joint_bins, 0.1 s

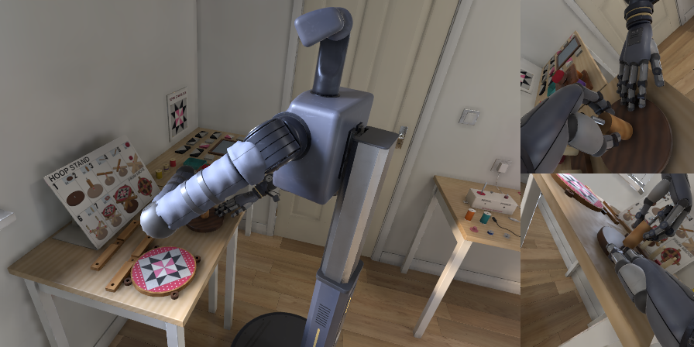R joints -13 13 -12 96 60 -50 -70, 377 -86 827, 15 25 -96, 48 83 30, 30, tips 56 104 74, 27 144 96, 4 153 101, -18 145 97, -39 120 89. L joints 42 35 -72 98 65 -45 -25, 457 34 931, 5 -5 -100, -23 97 -6, 27, tips 16 -25 125, 23 -66 125, 6 -67 125, -10 -43 56, -22 -42 51. Torso joints 870. Base. Camera -254 792 1650, 46 -75 -48, -83 -56 8

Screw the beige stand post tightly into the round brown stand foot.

128 128 128 128 128 128 128 40 128 128 128 128 128 128 128 128 128 128 128 128 128 128 128 135 120 127 112 155 109 81 29 128 128 128 128 128 128 128 128 128 128 128 128 128 128 128 128 128 128 128
